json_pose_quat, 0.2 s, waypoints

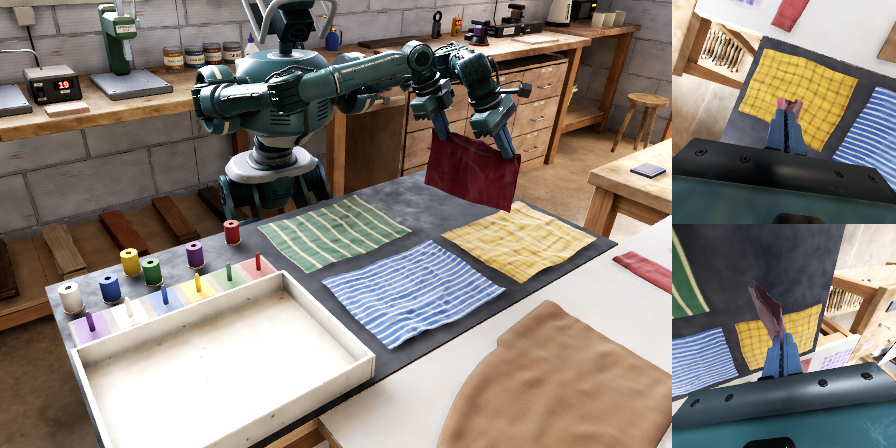R 455 239 232, 16 41 -90, -33 88 34, 2. L 614 295 233, 26 43 -86, 33 -88 -34, 3. Base. Camera 1365 -571 651, -76 42 -50, 48 88 2
{"right": {"position": [0.455, 0.239, 0.232], "rotation": [0.111, -0.148, 0.963, 0.194], "gripper": 0.002}, "left": {"position": [0.614, 0.295, 0.233], "rotation": [0.203, -0.955, -0.137, -0.167], "gripper": 0.003}, "base": [0.000, 0.000, 0.000]}

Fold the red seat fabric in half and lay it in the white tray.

{"right": {"position": [0.455, 0.240, 0.232], "gripper": 0.001}, "left": {"position": [0.614, 0.296, 0.233], "gripper": 0.001}, "base": [0.002, -0.008, -0.005]}
